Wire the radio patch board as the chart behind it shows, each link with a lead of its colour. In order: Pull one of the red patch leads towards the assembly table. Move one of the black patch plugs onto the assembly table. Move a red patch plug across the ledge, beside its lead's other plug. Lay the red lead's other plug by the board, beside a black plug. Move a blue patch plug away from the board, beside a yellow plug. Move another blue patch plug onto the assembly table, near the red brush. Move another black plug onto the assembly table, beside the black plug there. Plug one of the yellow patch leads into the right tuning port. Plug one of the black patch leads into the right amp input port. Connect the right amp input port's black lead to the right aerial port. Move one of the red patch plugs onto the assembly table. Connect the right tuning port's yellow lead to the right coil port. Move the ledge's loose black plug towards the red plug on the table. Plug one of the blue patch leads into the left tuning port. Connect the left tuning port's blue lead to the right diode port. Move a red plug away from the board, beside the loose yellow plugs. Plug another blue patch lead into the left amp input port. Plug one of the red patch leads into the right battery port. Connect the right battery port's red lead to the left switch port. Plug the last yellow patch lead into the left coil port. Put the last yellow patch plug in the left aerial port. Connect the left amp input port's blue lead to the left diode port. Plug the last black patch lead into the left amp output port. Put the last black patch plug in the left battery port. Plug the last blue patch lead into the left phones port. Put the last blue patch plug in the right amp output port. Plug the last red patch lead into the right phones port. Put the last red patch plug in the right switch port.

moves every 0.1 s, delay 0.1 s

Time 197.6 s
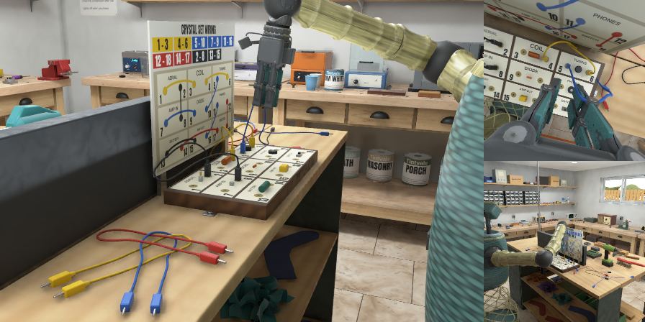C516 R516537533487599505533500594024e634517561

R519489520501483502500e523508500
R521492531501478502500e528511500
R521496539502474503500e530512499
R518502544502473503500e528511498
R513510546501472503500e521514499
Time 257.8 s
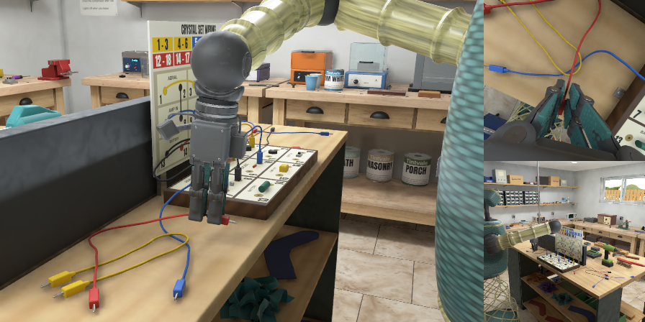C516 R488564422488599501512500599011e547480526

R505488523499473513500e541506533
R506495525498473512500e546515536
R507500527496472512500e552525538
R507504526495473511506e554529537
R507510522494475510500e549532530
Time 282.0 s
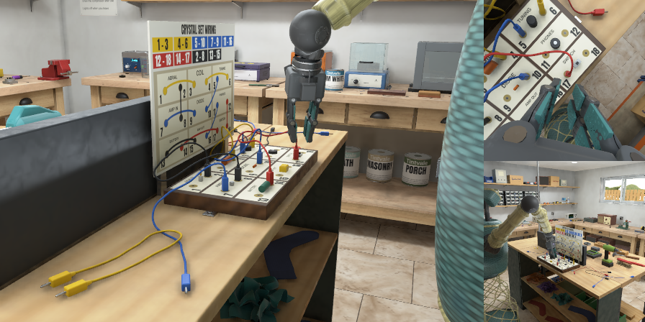C516 R535551513499598522600500508024e632430533

R500471495495500499500e518500498
R499482497497500499500
R499493499
hold
R500500500
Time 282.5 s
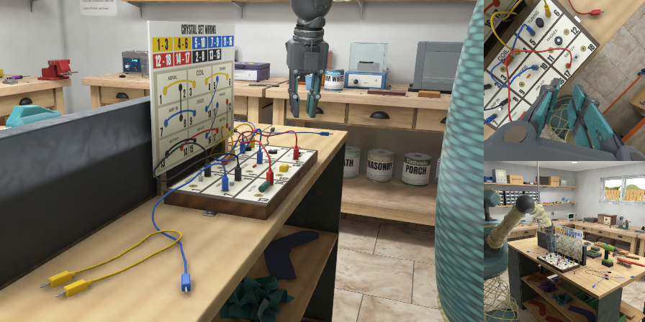C516 R535539511499599514600500508024e640429532

hold
Re501506506
Re504518515
Re506526520
R500501500e506529521
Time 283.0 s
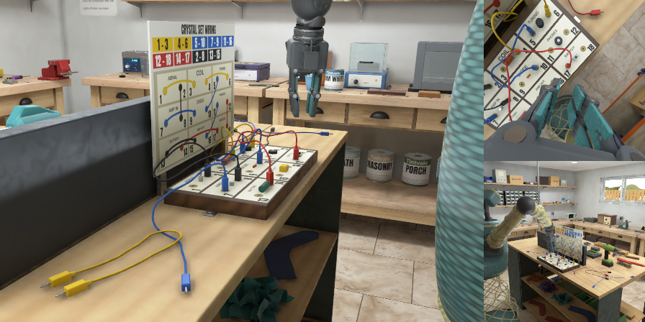C516 R535538510499599514600500507024e641433535

Re505529520
Re504529519
Re503529517
Re503528516
Re502528515
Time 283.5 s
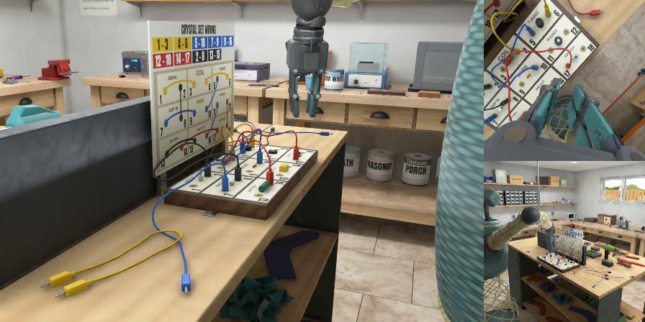C516 R535539511499599514600500507024e643451547

Re501527514
Re500527513
Re500527512
Re500526511
Re499525510
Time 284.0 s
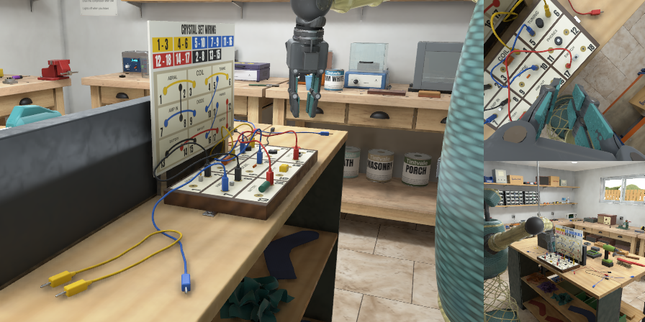C516 R535539511499599514600500507024e644463552

Re498525510
Re498522508
hold
hold
hold
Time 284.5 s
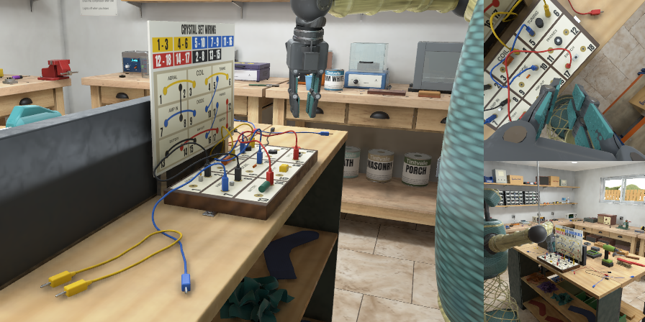C516 R535539511499599514600500507024e643474556

R497495496
R494490493500501500500
R488485486499502500500e483490498
R482483478499503500503e474487497
R475486470499504500500e462481494
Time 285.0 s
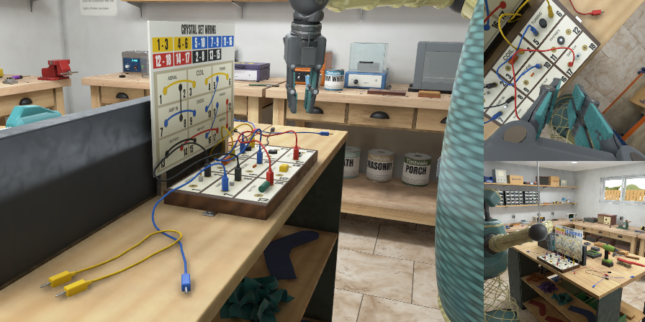C516 R532534506499599513600500505024e636469555

R470490464499504500500e454479491
R466495459499504500500e448480489
R465500458498505500500e446483487
R464502457498505500500e444485485
R464501458498504501500e447487483
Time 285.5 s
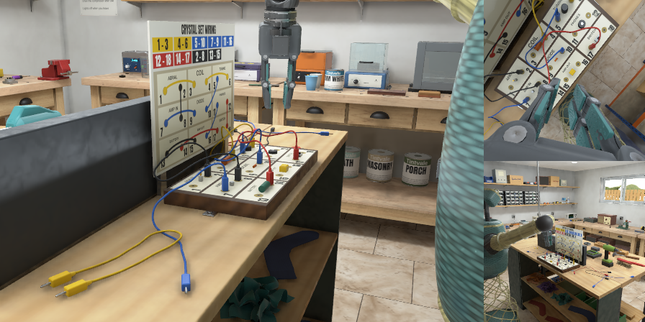C516 R517531488501599512600499498027e614460550

R465501457499504501500e448488481
R465501458499504501500e449490479
R464502458498504501500e450492477
R464502458498504501500e452494476
R465502457498504501500e453495474
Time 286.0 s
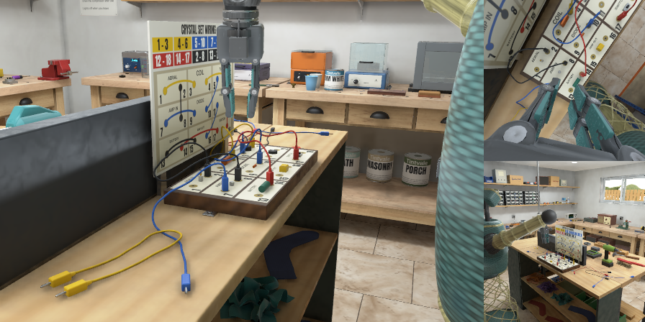C516 R498531465502600509600499490027e586454539

R465503458498505501500e454497472
R465507459498505501500e455501472
R466511460498504501500e457503472
R466516460499504501500e457506471
R467519461499504501500e459509470
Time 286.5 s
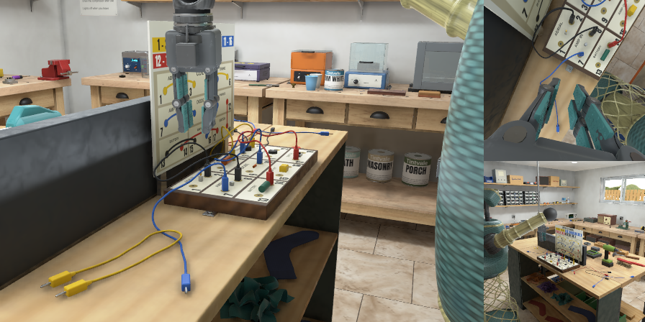C516 R480535442502600506598499482027e561453523

R467521461498505501500e461511470
R467521462498505501500e462512469
R467522462499504502500e463514468
R467523462499504502500e465515467
R467522462498504501500e467516466
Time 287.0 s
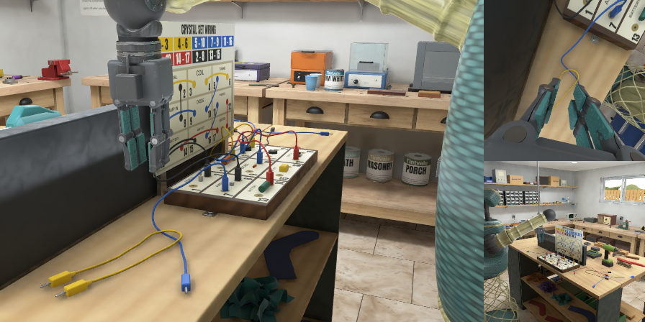C516 R463546420502600504597499474027e539459505

R467522463498504501500e468518466
R470525466499505502500e471520468
R473527469499505502500e475519470
R479527476499504501500e481519477
R484525483499503501500e486517484
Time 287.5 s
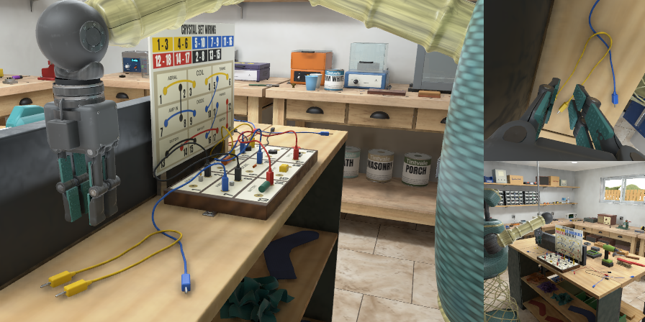C516 R447559401501600502594499466027e522469487

R490520491499502502500e491512491
R495513496e495508496
R499507498e498504499
R500502500
R500500501500501500500
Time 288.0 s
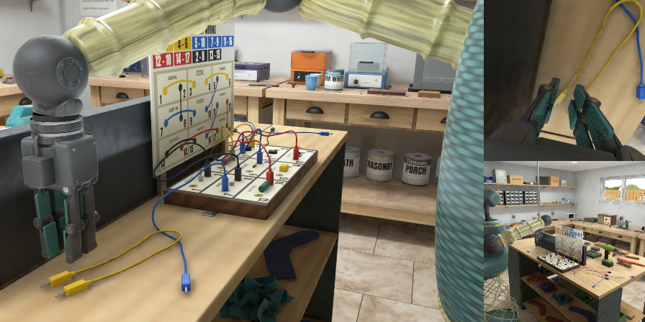C516 R442568395500600500593500463027e518475481

hold
R500499500500500500500
R500500500
R501504500500502500500
R501509500500503500500
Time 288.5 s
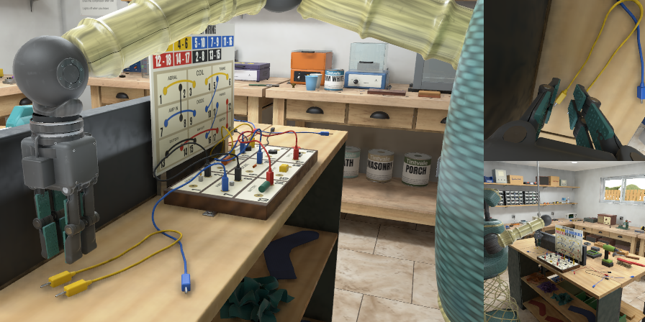C516 R442569395500600500592500461027e518475481

R501515499500504500500
R501519499499504500500e497509500
R501516499e498510502
R501511500500501501500e498508501
R500505500e499503500
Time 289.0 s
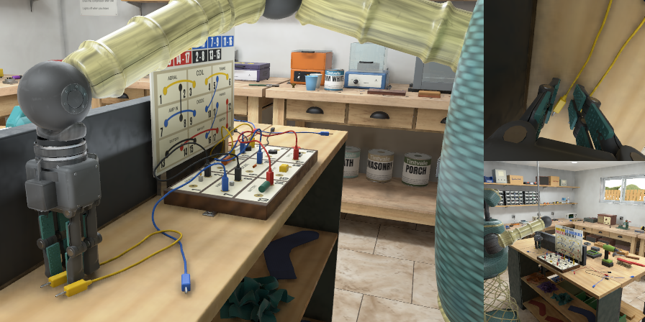C516 R442576395500600500590500457027e517478481

hold
hold
R500501500500500500482
hold
hold
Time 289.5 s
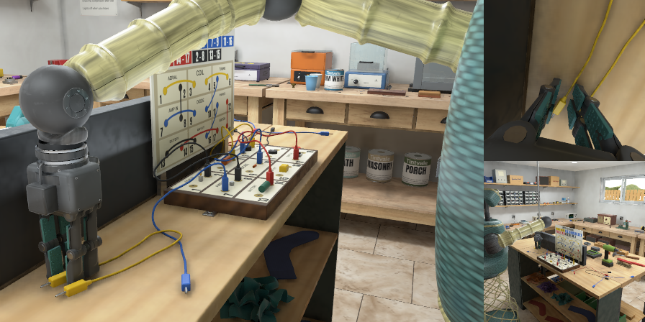C516 R442577395500600500590500457015e516479481

hold
hold
R500500500500500500497
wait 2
R500496500500500500494
R501490501500499500494
R503484504501494499494
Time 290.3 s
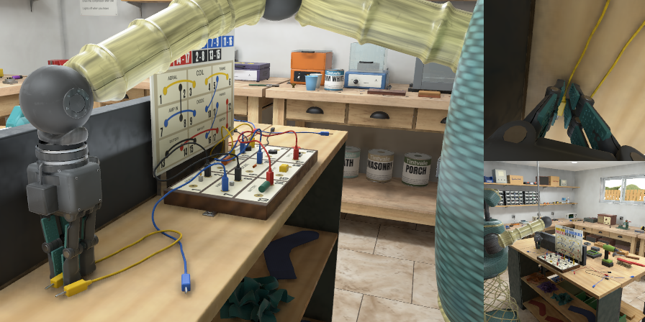C516 R442576395500600500590500457011e516478481

R507481508503487499500e505491505
R511482512504480499500e507490508
R514484515505475498500e509489510
R516485517506472498500e509488510
R516485517507471499500e511487512
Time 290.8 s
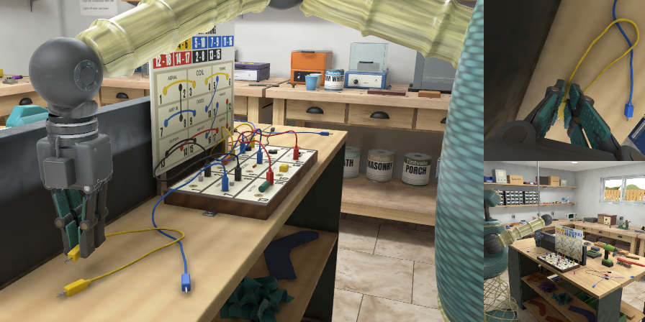C516 R447567401500600507599500489011e521471486

R516485517507471501500e512486512
R516486517507471501500e514485514
R516488518506471501500e515486516
R516490519506471502500e517487518
R517494519506471503500e518489520
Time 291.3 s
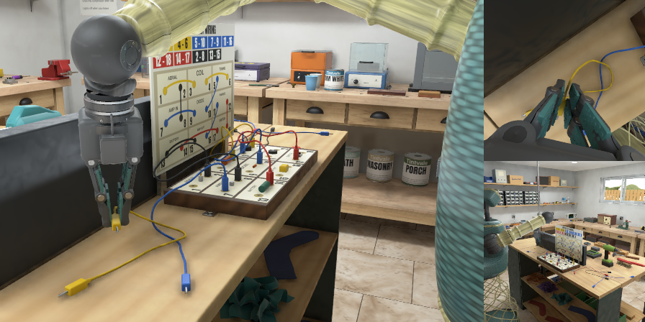C516 R456559411491598517591501542011e529464495

R518497519506471503500e519492523
R518499520505471503500e521494526
R518500520504472504500e524495528
R518500520503472505500e527497531
R518499519503471505500e529499533
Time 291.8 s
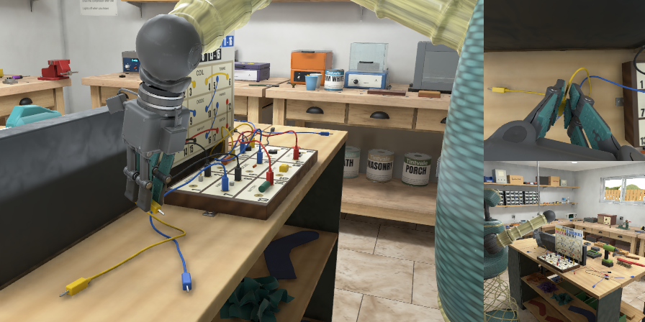C516 R464558421476596518560500580011e538461506

R518499519503471505500e532502536
R518500520502471506500e535505536
R518501520501471506500e538508538
R519500519500471506500e541511539
R519500519500471506500e544513539
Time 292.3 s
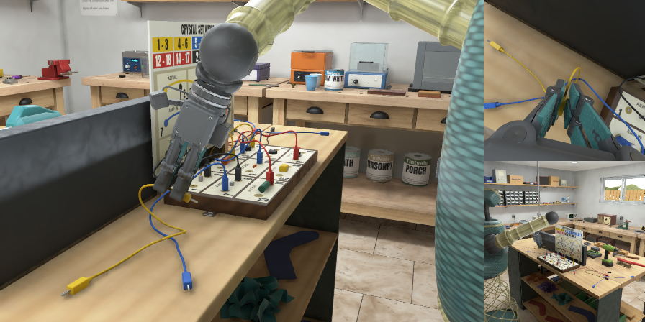C516 R474558431460591504510500600011e555462525

R518500519499471506500e547515537
R518501518498471506500e548518535
R517504517498471506506e546521532
R515510514497472506500e540525528
R512515512497474505500e532527523
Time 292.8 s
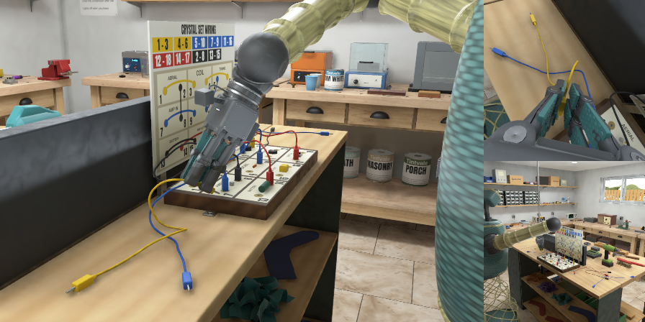C516 R484559442454585475453500588011e583474547

R510518510497479503500e522524516
R508517508498486502500e515519511
R507511506500493500500
R506504505502498499500
R506497505504500497500
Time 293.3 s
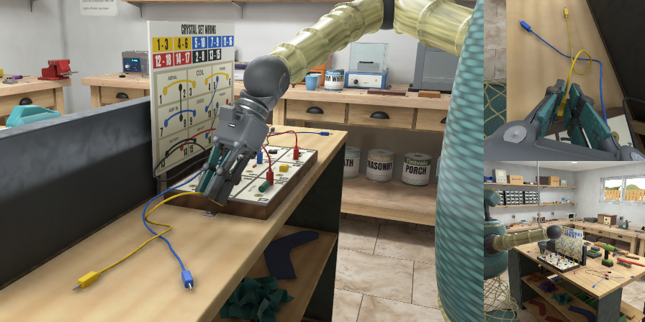C516 R489567447459582460431501572011e591482552

R507494507505500495500
R509493509507500493500
R509493510507500493500
R508494508507500493500
R507495507506500493500
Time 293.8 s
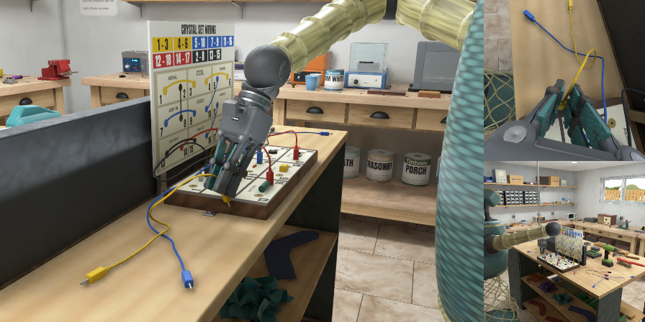C516 R493564450467589468430500572012e591474550

R505495506505500495500e498491496
R503493504504500497500e499493497
R501486502503502498500e501490497
R499477501502505499490
R498466502501511500500
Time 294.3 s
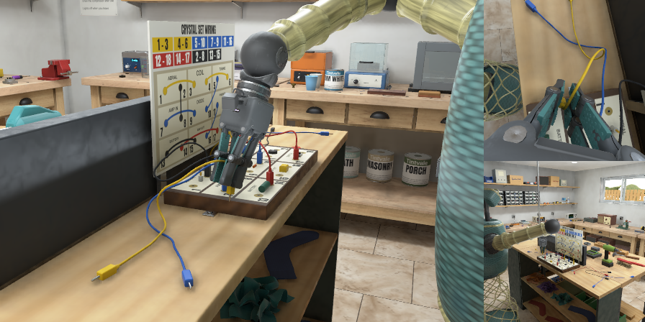C516 R495560452473593474431500573011e591470549

R498456504500517500500e515470492
R499450507500521500500e518467490
R499450510500524500500e518465488
R498459518500526499500e519468489
R498470527500526499500e521477493
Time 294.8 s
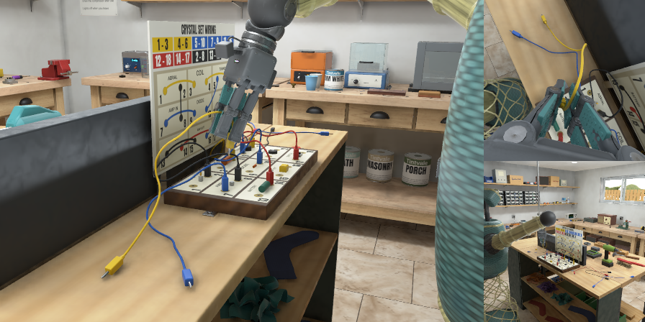C516 R494535456465593486462500593011e601451543

R498484540500525500500e522488498
R498494550500525500500e523494502
R498499554500526500500e521497503
R498500554501526500500e517498502
R497502552502525500500e513498501
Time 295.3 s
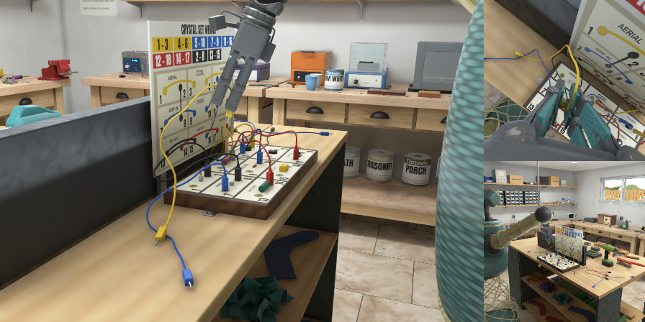C516 R493529480463593502509501600011e613448544

R498505549501525500500e507498499
R498513539501526500500e499497498
R499522528501526499500e489497497
R499532516501526499500e479498495
R499539508501525500500e472499494
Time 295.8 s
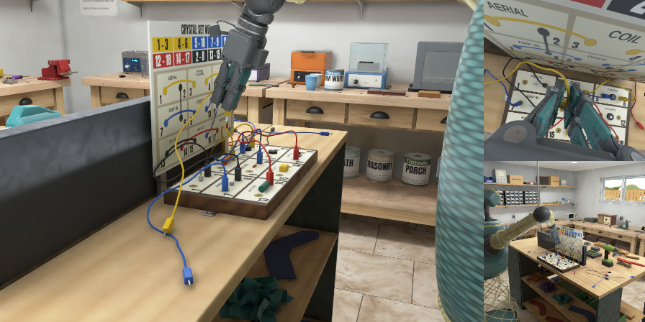C516 R492536502468593519554501584011e610447543

R500541504501524500500e469502494
R500537503500522500500e470505495
R499531503500516500500e476507497
R497524503500510500500e482507499
R495514504500505500500e488506500
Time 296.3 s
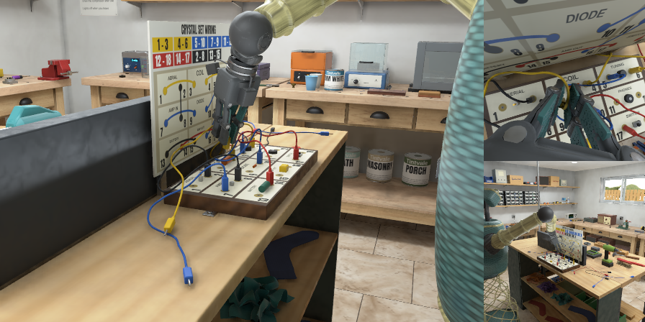C516 R491554504478593530580500560011e599449541

R493507505e493504501
R493502505e496503501
R495500503
R498500501
hold
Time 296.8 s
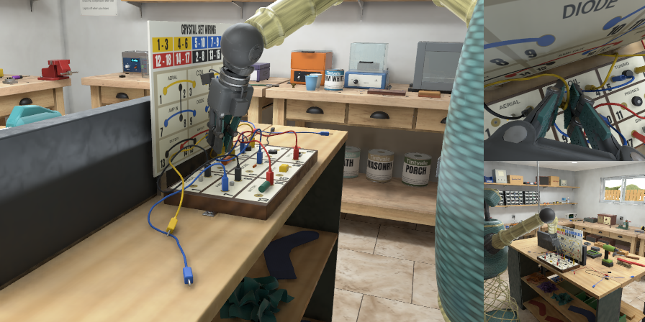C516 R488558506479593531583500556011e594451541

hold
R499501500497500497500
R499503501493500495500
R498505502492500493500
R499505501492500493500
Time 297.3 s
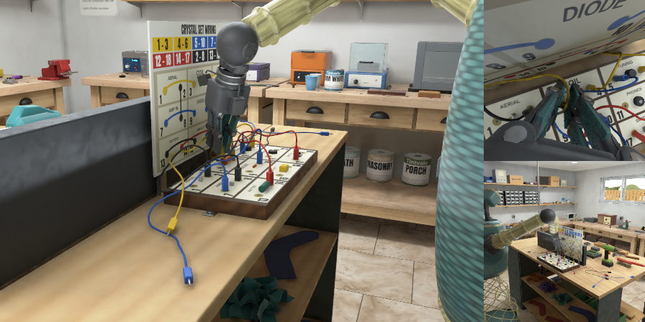C516 R488559507484596525583500556011e594452541

R499503500495500496500
R499503500
R500504500
R500505500
hold
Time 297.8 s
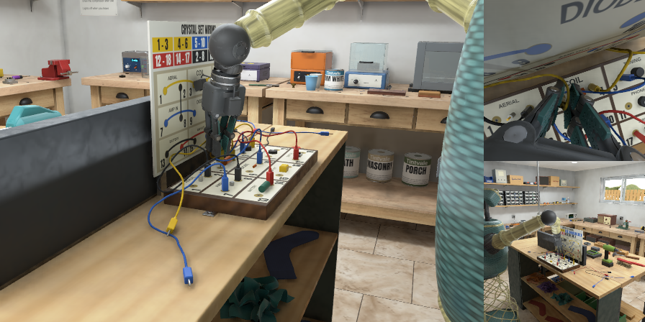C516 R487561507489598519583499556011e593455543

hold
R500501500
Re501503502
hold
hold
R500503500
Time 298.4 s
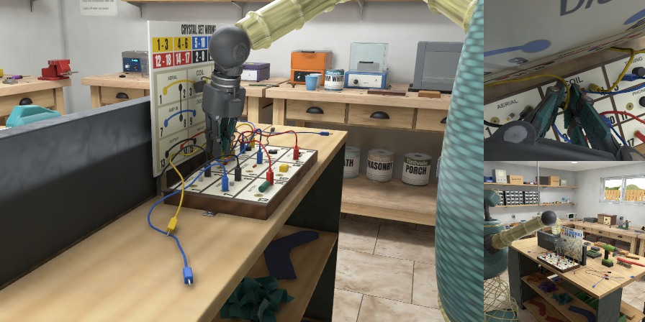C516 R487562507489598519583499556011e593456543

R500507500
R500509500
R499510500
R499512501
R499514501
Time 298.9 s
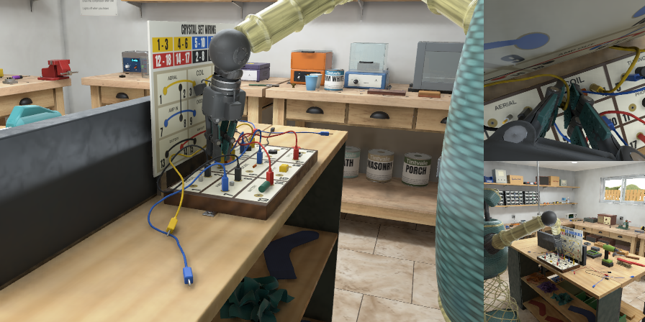C516 R487564507489598519583499556011e592457543

R499512501
hold
R500505500e500504501
R500501500e501502501
R500499500
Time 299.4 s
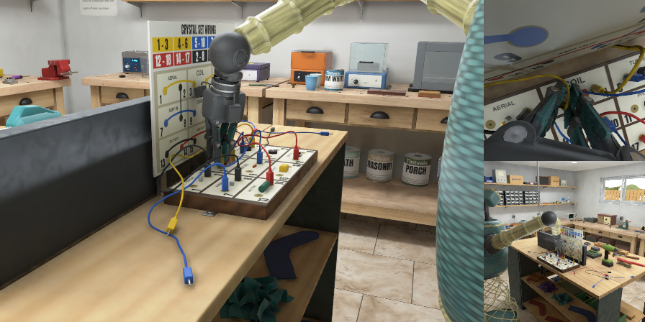C516 R487565507489598519583499556011e592458543

R500498500
hold
hold
R500498500500500500513
hold
hold
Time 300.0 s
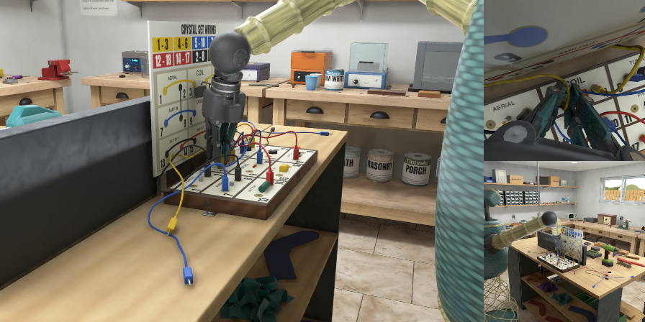C516 R487565507489598519583499556014e592457543

R500500499
R500498499
R501494498
R502487497
R503480495500500501500e509492499
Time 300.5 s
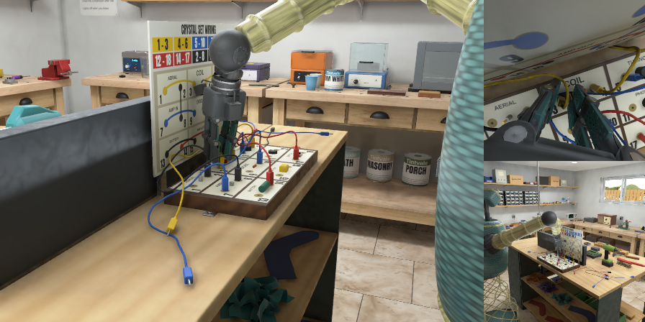C516 R488563507489598519583499556024e593456543

R504474492499500501500e512491499
R508472488498500500500e513490498
R509469485497500498500e513489498
R510465484496500497500
R508467487496500497500
